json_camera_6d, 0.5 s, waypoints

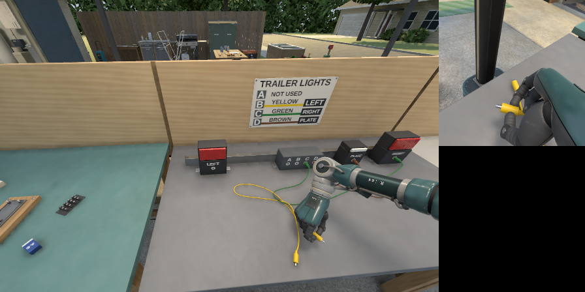R 306 294 517, 17 95 26, -86 28 -43, 2, tips 18 34 106, 18 57 108, 7 45 63, -10 42 56, -22 42 51. Base. Camera 592, 0 -80 -60
{"arm": {"position": [0.306, 0.294, 0.517], "rotation": [0.485, 0.151, -0.862, -0.857, 0.278, -0.433], "gripper": 0.002, "thumb": [0.018, 0.034, 0.106], "index": [0.018, 0.057, 0.108], "middle": [0.007, 0.045, 0.063], "ring": [-0.010, 0.042, 0.056], "little": [-0.022, 0.042, 0.051]}, "base": [0.000, 0.000, 0.000]}

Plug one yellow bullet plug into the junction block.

{"arm": {"position": [0.326, 0.237, 0.558], "rotation": [0.850, -0.106, -0.515, -0.408, 0.486, -0.773], "gripper": 0.000, "thumb": [0.018, 0.041, 0.103], "index": [0.020, 0.050, 0.104], "middle": [0.007, 0.045, 0.064], "ring": [-0.010, 0.042, 0.056], "little": [-0.021, 0.041, 0.052]}, "base": [0.000, 0.000, 0.000]}
